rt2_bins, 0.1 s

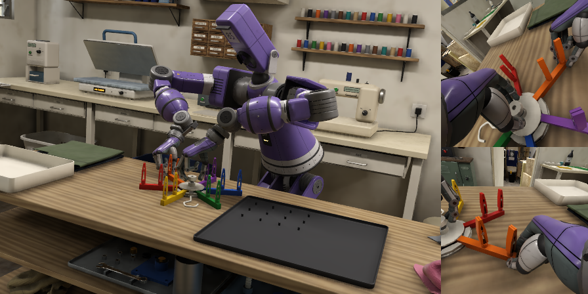R 511 2 16, 4 45 -89, 100 -10 0, 2, tips 15 34 124, 16 58 125, 6 44 67, -10 36 61. L 524 166 54, -1 0 -100, -89 45 1, 35, tips 15 -22 125, 23 -72 126, 6 -71 125, -10 -40 66. Base. Camera 1404 1348 489, -63 -75 -22, -78 62 9

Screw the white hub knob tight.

0 128 128 128 128 128 128 255 128 128 128 128 128 128 128 128 128 128 128 128 129 128 128 128 127 166 164 128 128 128 128 128 128 128 128 128 128 128 128 128 128 128
